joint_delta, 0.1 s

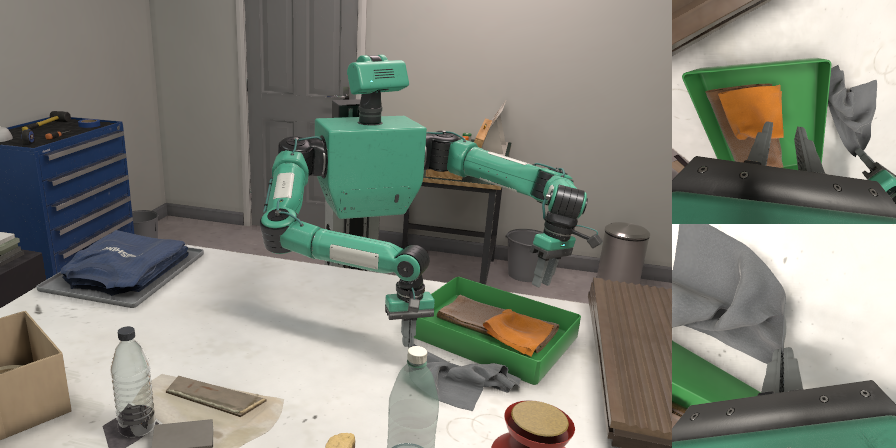R joints 76 19 -80 69 -105 89 54, 711 -91 875, 2 1 -100, -9 -100 -1, 2. L joints 83 33 -71 67 -93 97 -125, 736 245 1016, -1 -17 -98, 38 -91 16, 29. Torso joints 624. Base. Camera 1968 -614 1687, -90 24 -35, 25 97 2

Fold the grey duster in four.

R496532500545505505490502 L500484493518489494498500 B500500500
